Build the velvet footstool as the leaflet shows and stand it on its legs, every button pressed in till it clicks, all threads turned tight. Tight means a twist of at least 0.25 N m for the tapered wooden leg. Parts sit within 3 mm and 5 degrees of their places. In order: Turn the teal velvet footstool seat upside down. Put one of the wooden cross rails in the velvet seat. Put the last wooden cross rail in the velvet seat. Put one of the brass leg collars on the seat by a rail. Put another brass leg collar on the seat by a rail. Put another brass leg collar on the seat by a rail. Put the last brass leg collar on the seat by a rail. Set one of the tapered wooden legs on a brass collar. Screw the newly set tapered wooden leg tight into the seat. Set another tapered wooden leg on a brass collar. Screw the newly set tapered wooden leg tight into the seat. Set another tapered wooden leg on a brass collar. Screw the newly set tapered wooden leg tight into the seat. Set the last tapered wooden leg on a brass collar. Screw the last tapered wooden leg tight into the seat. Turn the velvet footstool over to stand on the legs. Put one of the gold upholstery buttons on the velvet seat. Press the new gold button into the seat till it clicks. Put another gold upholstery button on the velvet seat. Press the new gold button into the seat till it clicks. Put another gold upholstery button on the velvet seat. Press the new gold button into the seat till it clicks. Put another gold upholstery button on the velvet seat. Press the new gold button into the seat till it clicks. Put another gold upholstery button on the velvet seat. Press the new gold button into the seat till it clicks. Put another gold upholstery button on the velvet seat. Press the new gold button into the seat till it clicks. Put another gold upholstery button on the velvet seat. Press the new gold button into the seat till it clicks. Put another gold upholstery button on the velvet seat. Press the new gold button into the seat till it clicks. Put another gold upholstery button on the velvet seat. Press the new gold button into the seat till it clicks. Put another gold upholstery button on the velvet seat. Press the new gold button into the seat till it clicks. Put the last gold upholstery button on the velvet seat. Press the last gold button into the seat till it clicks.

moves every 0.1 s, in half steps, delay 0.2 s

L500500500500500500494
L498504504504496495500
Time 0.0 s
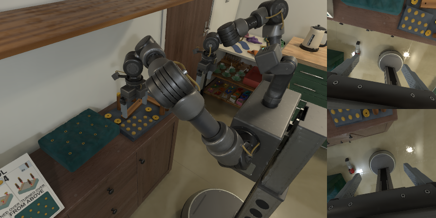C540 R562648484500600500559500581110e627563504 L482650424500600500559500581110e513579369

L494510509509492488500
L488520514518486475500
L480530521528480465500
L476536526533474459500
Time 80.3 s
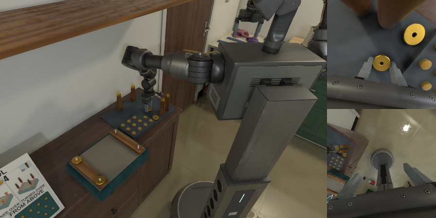C540 R614601526500600500599500515110e674516494 L489738533500600500461500408043e472625494

L468448434500528500500
L459462419500536500500e447472419
L454470412500538500500e450480410
L452472412498538500500
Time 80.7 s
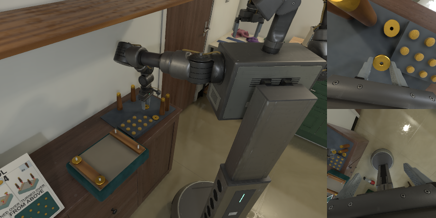C540 R614601526500600500599500515110e674516495 L485727523500600500448500415043e464617486

L455470414500538500500
L457470413500538500500
L456470412500540500500e472486395
L455468414500540500500e477486390
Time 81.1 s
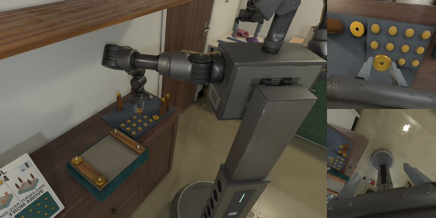C540 R613601526500600500599500515110e674516495 L475721506500600501427500432043e455612467

L454470412498538500500
L454470412498538500500
L455470414500540500500
L457470413500540500500
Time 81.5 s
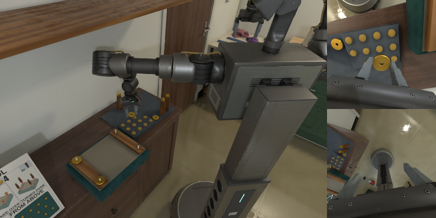C540 R613601526500600500599500515110e674516495 L466715488500600500411500455043e450608445

L457472413500538500500
L457476413500538500500
L457488417498536500500
L463500427498534500500
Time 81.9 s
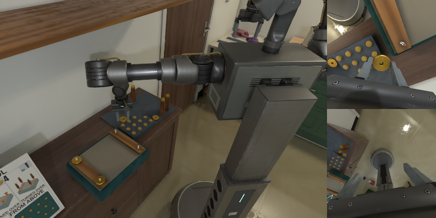C540 R614601526500600500599500515110e674516495 L457709470500600501402500481043e450606422

L474514449500524500500
L484520472500514500500
L494516489
hold
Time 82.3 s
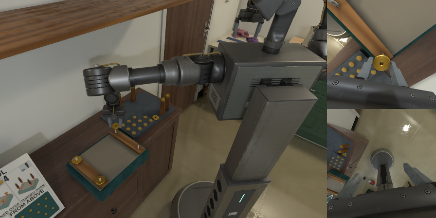C540 R614601526500600500599500515110e674516495 L450710457500600500400500501043e454605408

hold
hold
hold
L500500502
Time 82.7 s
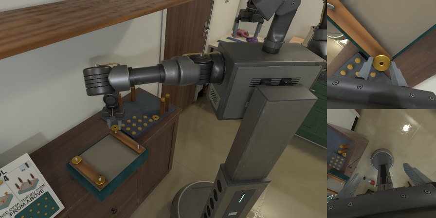C540 R614601526500600500599500515110e674516495 L449712456500600500400500502043e454605408

L501502504
L501504504
L500508502e500508502
L500510500
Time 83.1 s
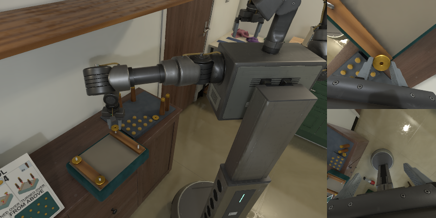C540 R613601526500600500599500515110e674516495 L450712456500600500400500502043e454605408

L500510500
L500510500
L500510500
L500510500
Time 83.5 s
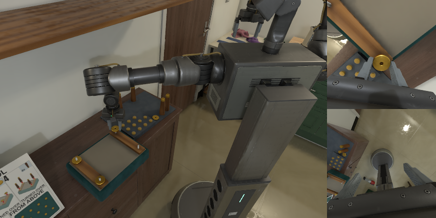C540 R614601526500600500599500515110e674516494 L449714457500600500400500502043e453606409

L502508500
L502508500
L500510500
L500510500
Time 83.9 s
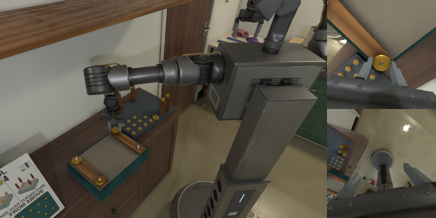C540 R614601526500600500599500515110e674516494 L450716457500600500400500502043e453606410

L500510500
L500510500
L502510500
L502508500e496494511
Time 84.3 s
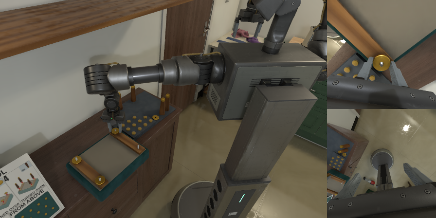C540 R614601526500600500599500515110e674516494 L449718457500600500400500502043e453606412

hold
hold
hold
hold
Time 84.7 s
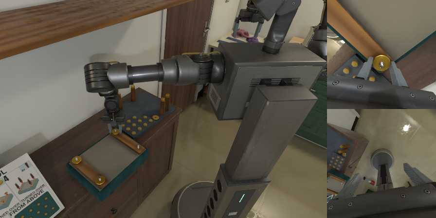C540 R614601526500600500599500515110e674516494 L450720457500600500400500502043e452606414

L500502500500500500512
hold
hold
hold
L500490500
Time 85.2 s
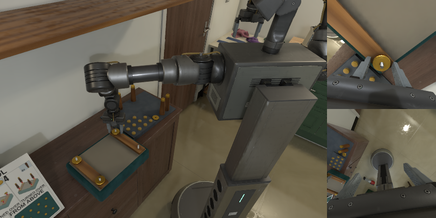C540 R614601526500600500599500515110e674516494 L450720457500600500400500502055e452606414

L502474502
L508462515500502500500
L520462535500504500500
L531474560500508500500
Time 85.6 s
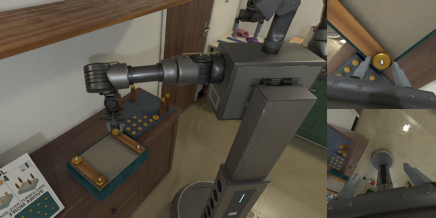C540 R613601526500600500599500515110e674516494 L450717457500600500400500502055e452605413

L542496581500510500500
L550512592500510500500
L556522589500510500500
L561524586500512500500
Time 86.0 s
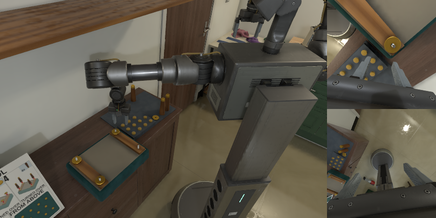C540 R614601526500600500599500515110e674516494 L456713470500600500400500508055e451606419

L565524581500512500500
L568522577500510500500e506514606
L572522574500510500500
L576522572500512500500
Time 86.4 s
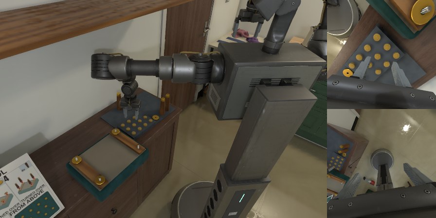C540 R613601526500600500599500515110e674516494 L469718487500600500401500516055e450610441

L579524569500512500500
L581526565500512500500
L584526558500512500500
L580532551502510500500e542528589
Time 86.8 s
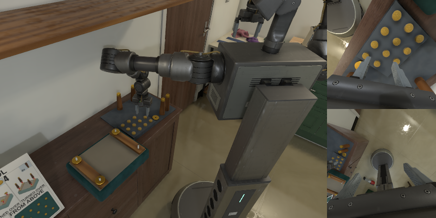C540 R614601526500600500599500515110e674515495 L484723502500600500403500524055e453614462

L573542544502510500500
L555546532
L535544519500504500500
L515530508
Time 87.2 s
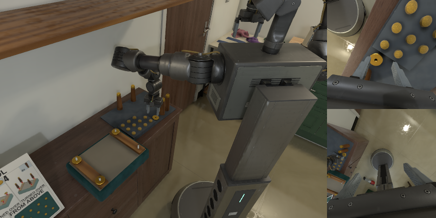C540 R614601526500600500599500515110e674516494 L500731512500600500405500531055e462620481

L504514501
hold
hold
hold
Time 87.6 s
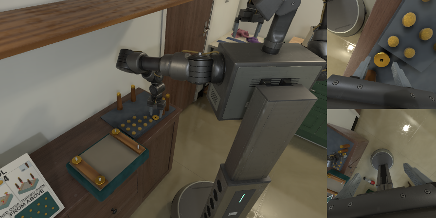C540 R613601526500600500599500515110e674516494 L503736513500600500405500532055e466625486

L500508500
L500516500
L500522500
L500520500
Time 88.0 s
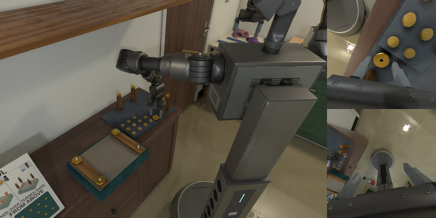C540 R614601526500600500599500515110e674516494 L503737513500600500405500532055e466626486

L500514500
hold
hold
hold
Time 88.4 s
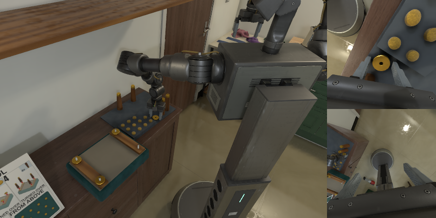C540 R614601526500600500599500515110e674516494 L503740513500600500405500532055e467628486

L500498500500500500460
L500498500500500500460
L500500500500500500460
L500500500500500500490
L502500500500500500490
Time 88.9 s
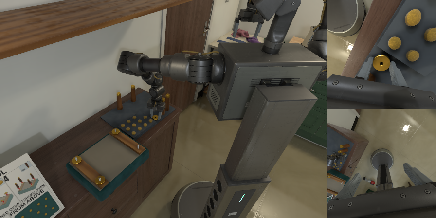C540 R614601526500600500599500515110e674516494 L503740513500600500405500532043e467628486

L502500500500500500490
hold
L500500500
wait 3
L500482500
L500466500
L498454500
L495450495
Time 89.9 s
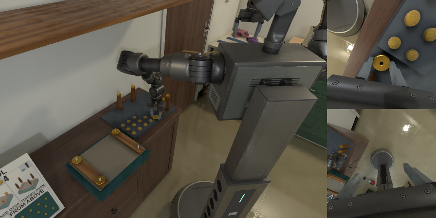C540 R614601526500600500599500515110e674516494 L503738513500600500405500532042e467628486

L477440483500496500500
L457436470500490500500
L432444452500484500500
L419460433500480500500e453460402
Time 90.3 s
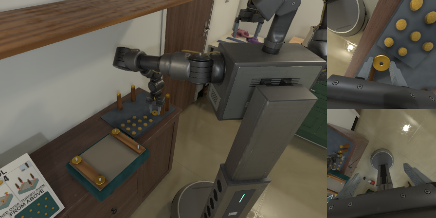C540 R614601526500600500599500515110e674516494 L500727511500600500405500530042e463621483

L417472419500478500500
L420474413500476500500
L429474407498476500500
L441474404498474500500
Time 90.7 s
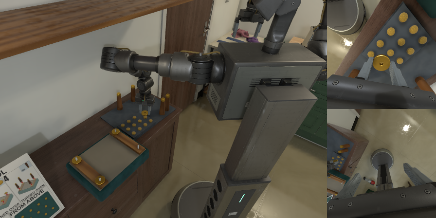C540 R613601526500600500599500515110e674516495 L484719498500600501401500516042e454613463

L452472396500474500500
L461472391500472500500
L475470388500472500500
L489470386500470500500
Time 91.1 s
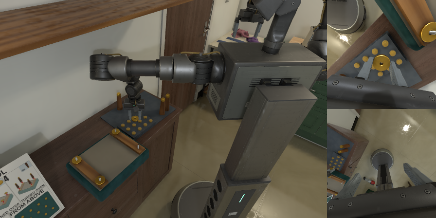C540 R614601526500600500599500515110e674516495 L473714477500600500400500498042e449609437

L507470386500470500500e533482370
L519472388498470500500e537486373
L537474393498470500500
L548480400500470500500
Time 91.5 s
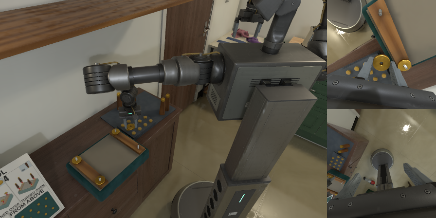C540 R613601526500600500599500515110e674516494 L471708454500600501403500477042e453604409

L551498411500474500500
L547518434500480498500e532502443
L532534459498486498500
L516538483
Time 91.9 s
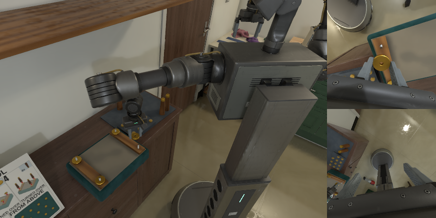C540 R614601526500600500599500515110e674515495 L480705435500600500409500458042e463601388

L503526495500498500500
hold
L500500500
hold
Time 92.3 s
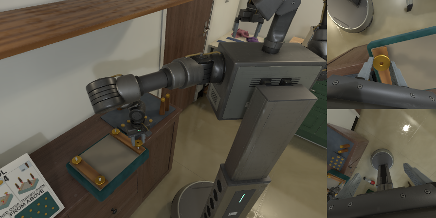C540 R613601526500600500599500515110e674516495 L484712431500600500411500454042e464604386

hold
hold
L500504502
L500506502
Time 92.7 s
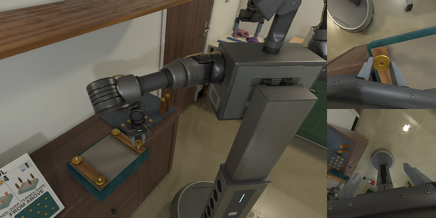C540 R614601526500600500599500515110e674516495 L484711431500600500411500454042e464604385

L500508500
L502508500
L502510500
L500510500
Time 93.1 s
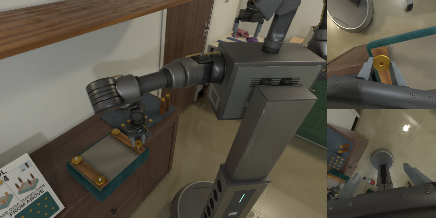C540 R613601526500600500599500515110e674516495 L484713431500600500411500454042e464604386

L500512500
L500510500
L500510500
L500510500
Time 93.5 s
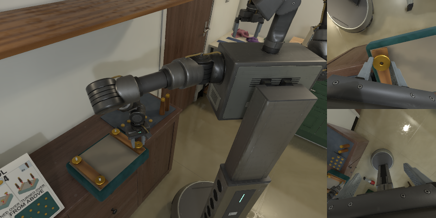C540 R614601526500600500599500515110e674516495 L484715431500600500411500454042e463606387

L500510500
L502510500e500508498
L500510500e501510496
L500510500
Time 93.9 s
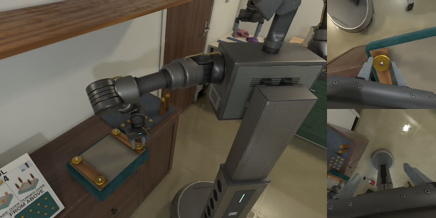C540 R614601526500600500599500515110e674516495 L484717431500600500411500454042e463607388

L500510500
L502508500
hold
L500500500
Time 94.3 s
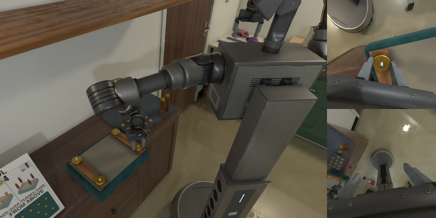C540 R614601526500600500599500515110e674515495 L484719431500600500411500454042e463609388

hold
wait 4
L500500500500500500513
hold
hold
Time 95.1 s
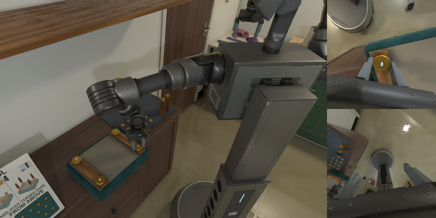C540 R614601526500600500599500515110e674515495 L484719431500600500411500454042e463609388

hold
L500494500
L500478500
L500464500
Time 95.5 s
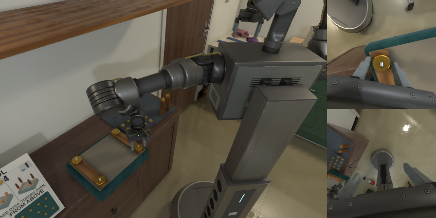C540 R614601526500600500599500515110e674515495 L484720431500600500411500454055e463609388

L501458504500496500500
L496460515500488500492
L486462539500468500500
L475466564500446500500e472494555
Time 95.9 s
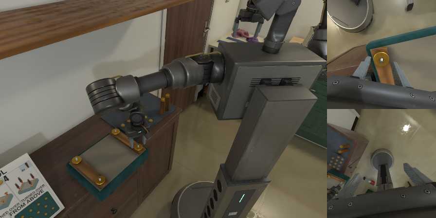C540 R614601526500600500599500515110e674515495 L483713431500600500412500453055e464605386

Re500500500 L466476586498428500500e461504577
L458486599498416500500e457512589
L457490604500410500500
L459490601500410500500
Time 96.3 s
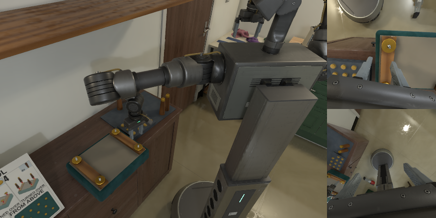C540 R614601526500600500599500515110e674516495 L479707443500600500432500427047e459603396

L461488601500412502500
L459488603500412502500
L459490601500412500500
L459490603500410500500
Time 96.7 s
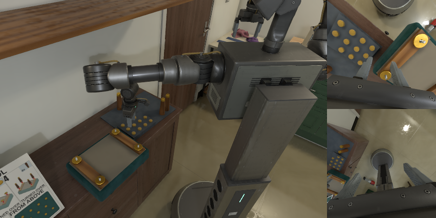C540 R613601526500600500599500515110e674515495 L470705464500600500488500401047e452605414

L459490601500410500500
L459488603500410500500
L459490601500412500500
L461488601500412502500
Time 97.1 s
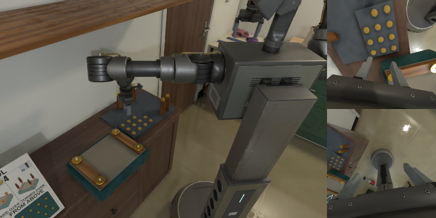C540 R613601526500600500599500515110e674515495 L462702485500600500549500413047e449606432

L459488601500410502500e508496594
L459490601500412502500
L457490604500412502500
L460494599500414500500
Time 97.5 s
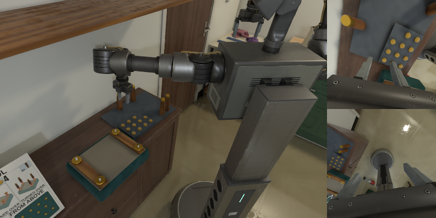C540 R614601526500600500599500515110e674515495 L453700505500600500591500458047e450606451

L465508588500424500500
L472522569500438502500
L482532541500464502500
L490532516500484502500
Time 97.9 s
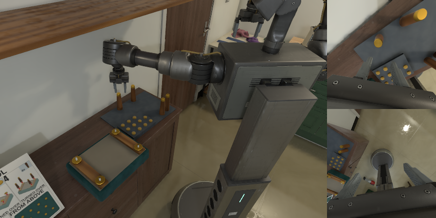C540 R614601526500600500599500515110e674516494 L445700526501600500599499516047e456607471

L496520501
hold
L502500498500500500500
hold
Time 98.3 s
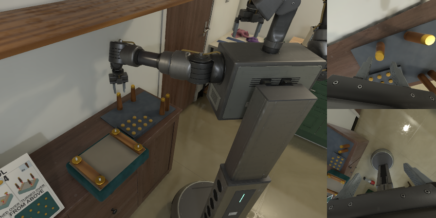C540 R614601526500600500599500515110e674516495 L443705531500600500595500533047e459611478

hold
L495502505
L485506510
L485514510
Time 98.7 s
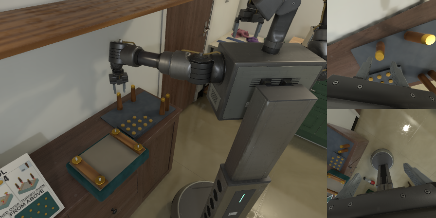C540 R614601526500600500599500515110e674516495 L443705531500600500594500533047e459611478

L493524505
L500538502
L500554500
L500564498
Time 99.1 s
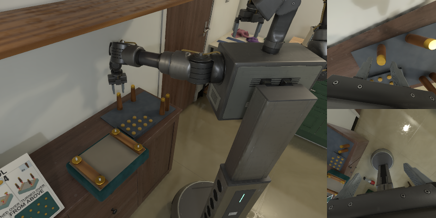C540 R614601526500600500599500515110e674516495 L441708533500600499595500533047e461613481

L500566500
L500554500
L502540500
L500522500
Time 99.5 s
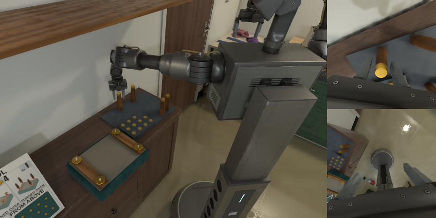C540 R614601526500600500599500515110e674516494 L441720533500600499595500533047e464621485

hold
hold
L500498498502500500460
L500500500502500500460
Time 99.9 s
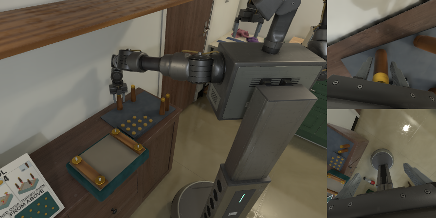C540 R614601526500600500599500515110e674516495 L441726533500600500595500533047e466625487

L500500500500500500460
L502500502500500500466
hold
hold
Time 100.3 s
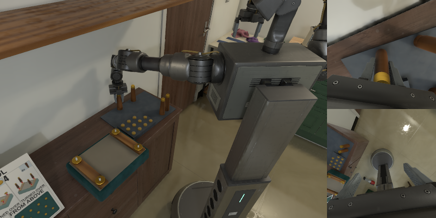C540 R614601526500600500599500515110e674516495 L441726533500600500595500533033e466625486

hold
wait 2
L500482498e491480497
L499462494500498500500
L494448475500490500500
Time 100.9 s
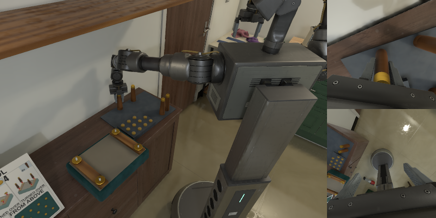C540 R614601526500600500599500515110e674516495 L441726533500600500595500533033e466625486

L490444449500482500500
L482454422500474500500
L479468402500468500500
L476478394500464498500
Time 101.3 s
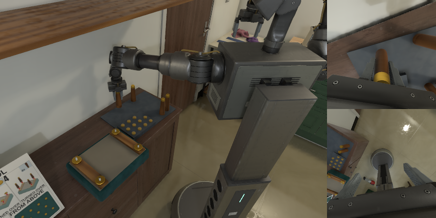C540 R614601527500600500599500515110e674515495 L440717528500600500592500538033e460617478

L476478392500462498500
L478478394500462498500
L478478394500464500500
L478478396500464500500
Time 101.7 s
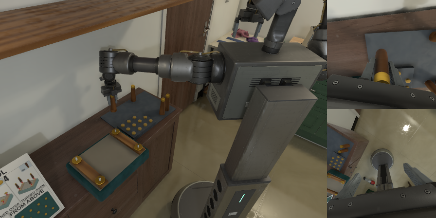C540 R613601526500600500599500515110e674515495 L435712507500600500580500560033e452613456

L476478394500464500500
L476478394498464500500
L476478394498464500500
L478478394500462498500
